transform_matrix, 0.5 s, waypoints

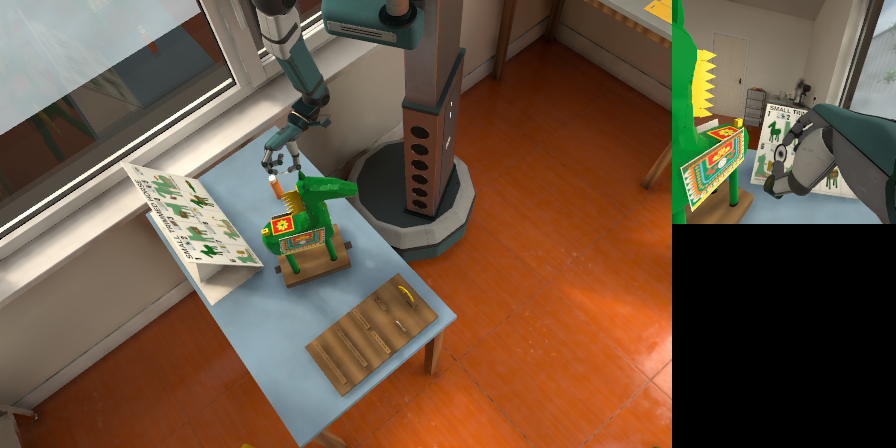R 168 503 972, -18 66 -73, 66 63 41, 18, tips 17 21 107, 18 63 108, 6 44 68. Base. Camera -427 1083 2108, 30 -38 -88, -91 -39 -14
matrix: -0.733 0.657 -0.176 0.168 0.406 0.631 0.662 0.503 0.546 0.414 -0.729 0.972; gripper: 0.018; thumb: 0.017 0.021 0.107; index: 0.018 0.063 0.108; middle: 0.006 0.044 0.068
base: 0.000 0.000 0.000

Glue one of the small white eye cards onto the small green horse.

matrix: -0.448 0.794 -0.410 0.103 0.115 0.506 0.855 0.524 0.886 0.336 -0.318 1.033; gripper: 0.014; thumb: 0.016 0.022 0.106; index: 0.018 0.059 0.107
